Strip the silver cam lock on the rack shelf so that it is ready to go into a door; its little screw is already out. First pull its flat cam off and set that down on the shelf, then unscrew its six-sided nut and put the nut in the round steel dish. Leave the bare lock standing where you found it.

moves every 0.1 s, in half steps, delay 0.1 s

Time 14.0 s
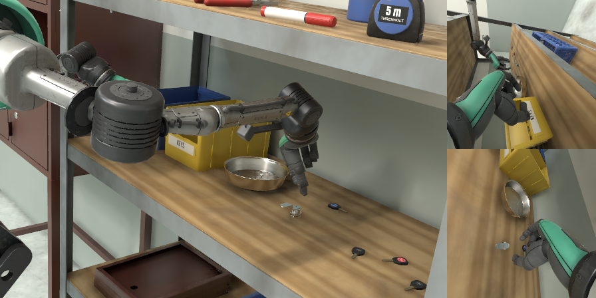C518 R550606522534594505486500599023t515520624i515573625m506543574r490540566l478539560e475558445 L466598567557574536442505581016t517475606i517432608m506456574r490460566l479461559e363594616

R497548505
R499544504500500498500
R498538502
R500530502
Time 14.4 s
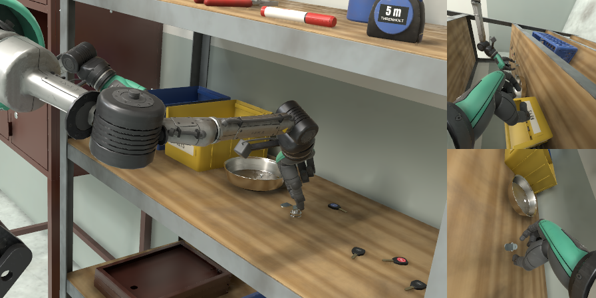C518 R550615523534594505486500599023t515520624i515573625m506543574r490540566l478539560e474560446 L466598567557574536442505581016t517475606i517432608m506456574r490460566l479461559e363594616

R500526500
R500522500
R498514500
hold
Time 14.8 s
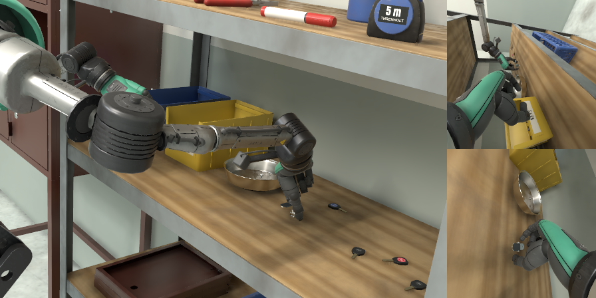C518 R550620523534594505486500599023t515520624i515573625m506543574r490540566l478539560e474562447 L466598567557574536442505581016t517475606i517432608m506456574r490460566l479461559e363594616

hold
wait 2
R502498500t500502500i500498500
Rt500504500i500496500
hold
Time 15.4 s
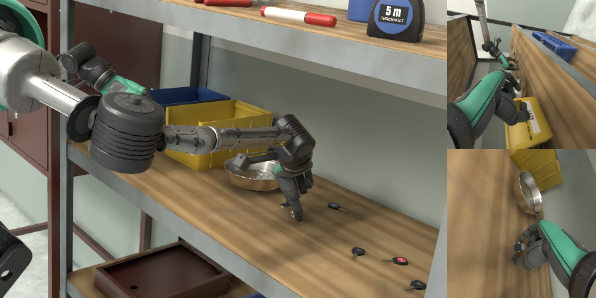C518 R550620523534594505486500599022t515521624i515573625m506543574r490540566l478539560e474562447 L466598567557574536442505581016t517475606i517432608m506456574r490460566l479461559e363594616

Rt500503500i500496500
Rt500503500i500496500
Ri500496500
Rt500503500i500496500
R500498500i500496500
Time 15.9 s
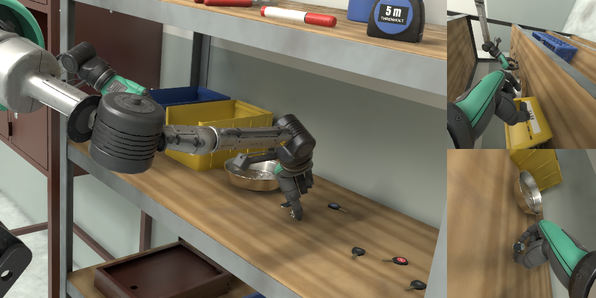C518 R550620523534594505486500599015t515526624i515567625m506543574r490540566l478539560e474562447 L466598567557574536442505581016t517475606i517432608m506456574r490460566l479461559e363594616

Rt500503500i500496500
R498496500t500503500i500495500
R498486500t500503500i500495500
R492474501500502500500t500500501i500499500
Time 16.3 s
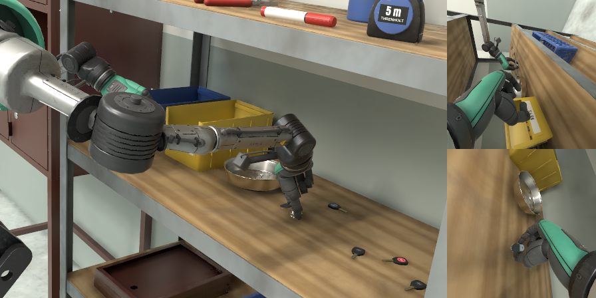C518 R550620523534594505486500599010t515528624i516563626m506543574r490540566l478539560e474562447 L466598567557574536442505581016t517475606i517432608m506456574r490460566l479461559e363594616

R471474507500506500500t500504499i501495498m500500499r500500499l500500499
R443484513500512500500t500509498i501490497m500500497r500500497l501500497
R420492519500516500500t501514496i502487496
R406494523500518500500t501511497m500500497r500500497l501501497
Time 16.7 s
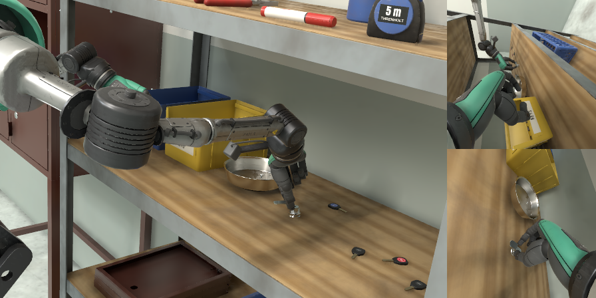C518 R544616525535594503490500599002t515533623i516556624m506543573r490540565l479539558e473559442 L466598567557574536442505581016t517475606i517432608m506456574r490460566l479461559e363594616

R401496526500520502500t500495502i499507503m500500503r500500502l500500502
R401498530500520502500t499497502i499504503m500500503
R408502535500520502500t499499502i499502502
R415504542500518502500t500503501i500497501l500500501
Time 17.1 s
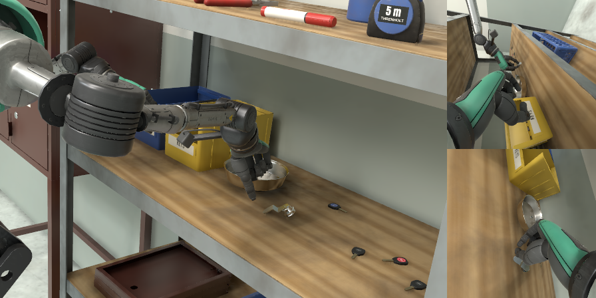C518 R525615529535594498503501600000t515535624i516556625m506543574r490540565l479539558e468553435 L466598567557574536442505581016t517475606i517432608m506456574r490460566l479461559e363594616

R420506545500518500500t500504500i500495500
R422506547502518500500t500505500
R426506544502518500500t500505500
R437506538500516500500t501503499i501496499
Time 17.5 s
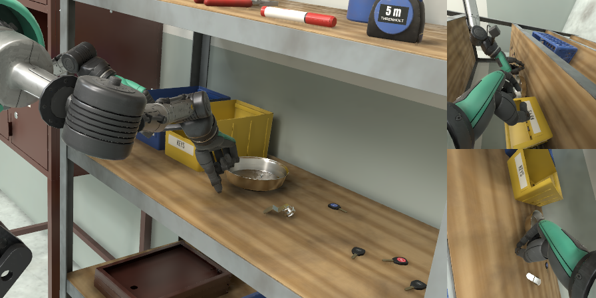C518 R508616538534594494516500599000t515539624i516552626m506543574r490540566l479539559e469555436 L466598567557574536442505581016t517475606i517432608m506456574r490460566l479461559e363594616

R458508527500510500500t501505498i501494498m500500498r500501498l500500499
R478514514500506502500m500500497r500500497l500500497
R493518505m500500497r500500497
R500516500m500500497r500500497l501501498
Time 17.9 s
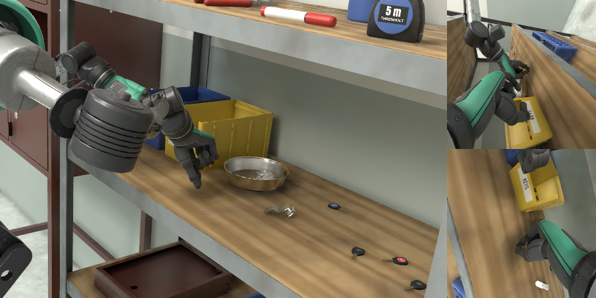C518 R498618544533594492524500597000t515540624i517551625m506544572r490540564l478539558e471560440 L466598567557574536442505581016t517475606i517432608m506456574r490460566l479461559e363594616

R500510500m500500497r500501498l501501498
Rt500504499
Rl500500499
Rt501508497i502492497
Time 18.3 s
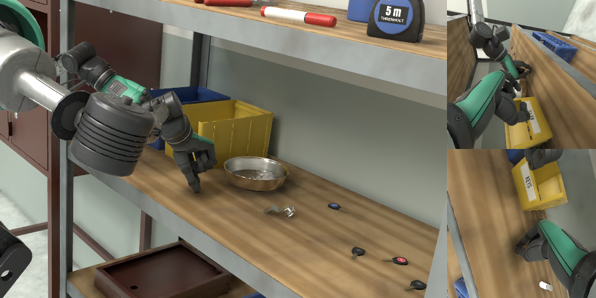C518 R498620544533594492524500597000t515540624i517551625m506544568r490541561l479540555e471561440 L466598567557574536442505581016t517475606i517432608m506456574r490460566l479461559e363594616

R502496498m500500499r500501499l500500499
R505478493t500502499i500499500m500500501r499500500l500500501
R516458485500498502500t500489500i498512501m500500504r500500502l500499502
R540454471501498504500t500481501i498518500m500500506r500498504l501498503
R564462459501498506500t500482500i498520499l501499503
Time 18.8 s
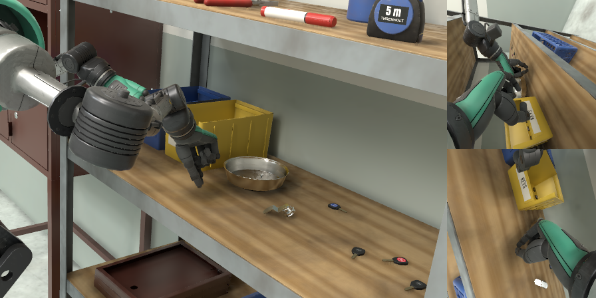C518 R500615542532594492523500597000t515535624i516556626m506543571r490541562l478539556e470559439 L466598567557574536442505581016t517475606i517432608m506456574r490460566l479461559e363594616

R581472451501498506500r500500502l500500502
R587478448501496508500t500496500r500500502
R591484451501496508500i500502500l500500501
R594486457503498508500r500500501
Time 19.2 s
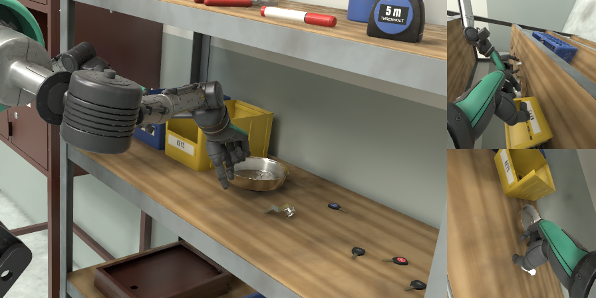C518 R517610532528596494521500598023t515520624i515573625m506544574r490540565l478539559e468552434 L466598567557574536442505581016t517475606i517432608m506456574r490460566l479461559e363594616

R597488462503498508500
R598490466501496506500e518514525
R588494470501496506500
R575498476501498506500
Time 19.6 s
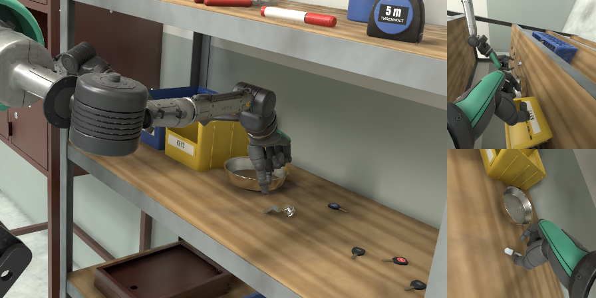C518 R536608525523597495519500598023t515520625i515573625m506544574r490540566l479539559e470553437 L466598567557574536442505581016t517475606i517432608m506456574r490460566l479461559e363594616

R548512484
R521524493
R504520497
hold
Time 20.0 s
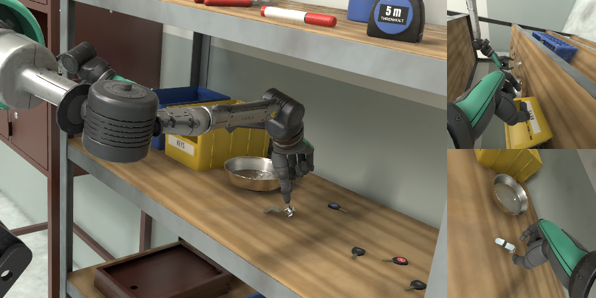C518 R545611522520598496519500598023t515520625i515573625m506544574r490540566l479539559e473557442 L466598567557574536442505581016t517475606i517432608m506456574r490460566l479461559e363594616

hold
R500500500
hold
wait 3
R498508500504496499500
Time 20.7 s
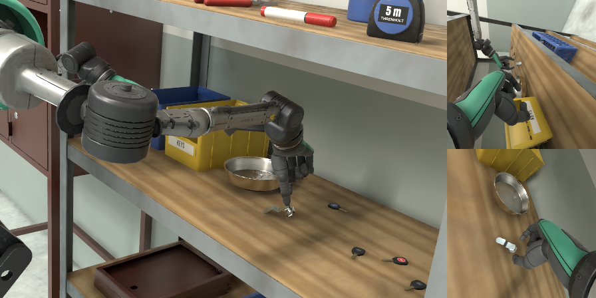C518 R545611522521598496519500598023t515520625i515573625m506544574r490540566l479539559e473557442 L466598567557574536442505581016t517475606i517432608m506456574r490460566l479461559e363593616

R498516500508494499500
R500522498510494498500
R500522498510494498500
R500522500510494498500
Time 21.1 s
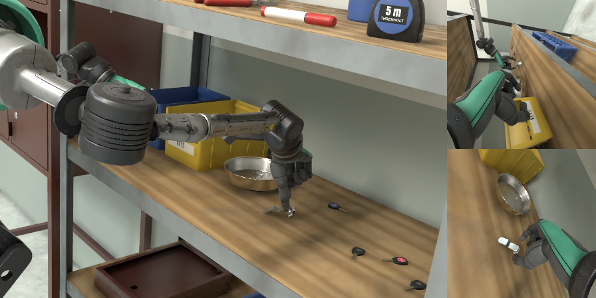C518 R545614522521598502515495599023t515520625i515573625m506544574r490540566l479539559e472558441 L466598567557574536442505581016t517475606i517432608m506456574r490460566l479461559e363593616

R500518500508494499500
R500510500
hold
hold
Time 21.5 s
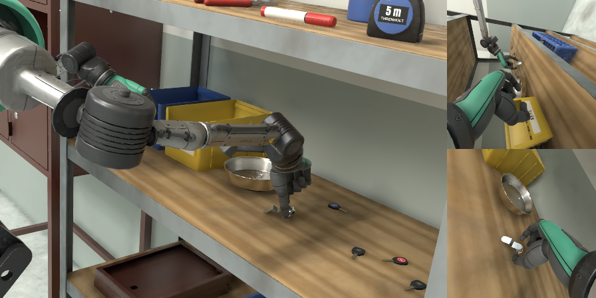C518 R545618522522597507512491599023t515520625i515573625m506544574r490540566l479539559e471559441 L466598567557574536442505581016t517475606i517432608m506456574r490460566l479461559e363593616

R498500500t500504500i500498500
Rt500506500i500496500
Rt500506500
R500500500502500500500t500505500i500496500
Rt500505500i500496500
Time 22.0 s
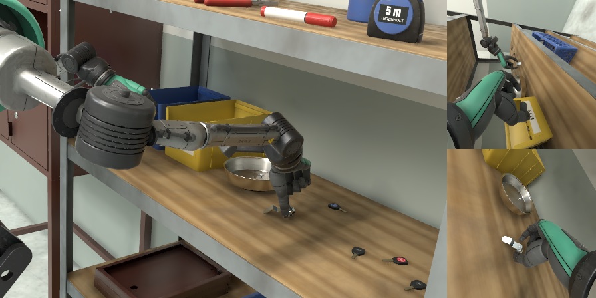C518 R545618522522597507512490599015t515526625i515570625m506544574r490540566l479539559e471559441 L466598567557574536442505581016t517475606i517432608m506456574r490460566l479461559e363593616

Rt500505500i500496500
Rt500505500i500496500
Rt500505500i500496500
Rt500505500i500496500
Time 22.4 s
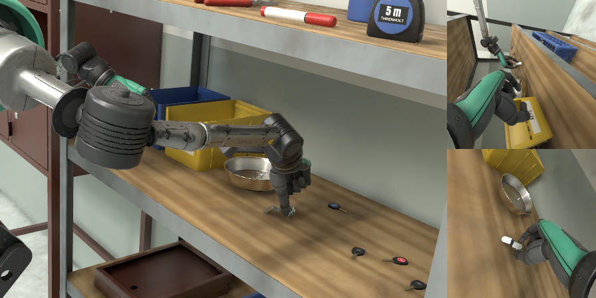C518 R545618522522597507512490599007t515532625i516565625m506544574r490540566l479539559e471559441 L466598567557574536442505581016t517475606i517432608m506456574r490460566l479461559e363593616

Rt500505500i500496500
Rt500501500i500499500
Rt500505498i500495499m500500499r500500499
Rt501509496i501491497m500500497r500500497l501501498
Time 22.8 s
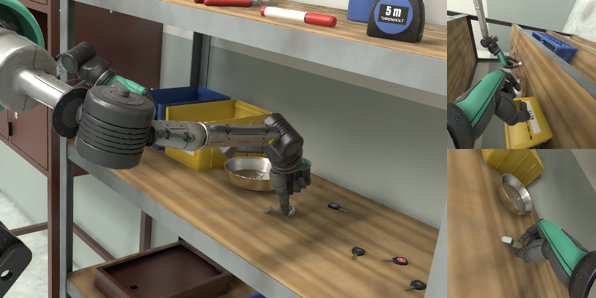C518 R545618522522597507512490599004t515535625i515563626m506544574r490540566l479539559e471559441 L466598567557574536442505581016t517475606i517432608m506456574r490460566l479461559e363593616

Rt501512496i502489496
Rm500500497r500500497l501500497
Rm500500497r500500497l500500498
Ri501490497m500500497r500500497l500500498
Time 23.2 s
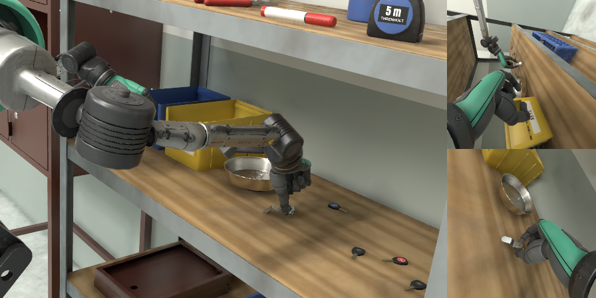C518 R545618522522597507512490599002t515536624i516562625m506544570r490540563l479539557e471559441 L466598567557574536442505581016t517475606i517432608m506456574r490460566l479461559e363593616

Rm500500497r500500497l500500498 Le498512488
Le497534466
Rm500500497r500501497l500501498 Le496550446
Le496554436
